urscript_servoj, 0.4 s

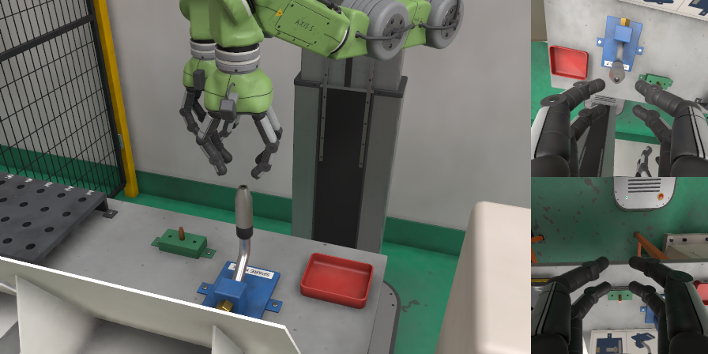R joints -3 -61 93 85 109 161 22, 343 -183 171, 0 0 -100, 0 100 0, 23, tips 18 -20 147, 18 19 147, -18 19 147, -18 -19 147. L joints -28 20 64 34 109 161 -123, 537 -47 234, 0 0 -100, 18 -98 0, 35, tips 18 26 146, 18 -25 147, -18 -25 147, -18 26 147. Torso joints 814. Base. Camera 1146 203 627, -80 -28 -54, -33 95 -1
servoj([-0.0535, -1.0696, 1.6269, 1.4900, 1.8970, 2.8064, 0.3797]) # right
rq_move(209) # right
set_thumb([0.018, -0.020, 0.147]) # right
set_index([0.018, 0.019, 0.147]) # right
set_middle([-0.018, 0.019, 0.147]) # right
set_ring([-0.018, -0.019, 0.147]) # right
servoj([-0.4952, 0.3431, 1.1161, 0.5883, 1.9017, 2.8033, -2.1401]) # left
rq_move(183) # left
set_thumb([0.018, 0.026, 0.146]) # left
set_index([0.018, -0.025, 0.147]) # left
set_middle([-0.018, -0.025, 0.147]) # left
set_ring([-0.018, 0.026, 0.147]) # left
set_torso([0.814])
set_base([0.000, 0.000, 0.0000])

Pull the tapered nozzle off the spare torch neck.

servoj([-0.0538, -1.0614, 1.6200, 1.4868, 1.8992, 2.8040, 0.3823]) # right
rq_move(207) # right
set_index([0.018, 0.020, 0.147]) # right
set_middle([-0.018, 0.020, 0.147]) # right
set_ring([-0.018, -0.020, 0.147]) # right
servoj([-0.4907, 0.2920, 1.1013, 0.6173, 2.0025, 2.6910, -2.0443]) # left
rq_move(184) # left
set_thumb([0.018, 0.026, 0.147]) # left
set_index([0.018, -0.026, 0.147]) # left
set_middle([-0.018, -0.026, 0.147]) # left
set_ring([-0.018, 0.025, 0.147]) # left
set_torso([0.815])
set_base([0.000, 0.000, 0.0001])
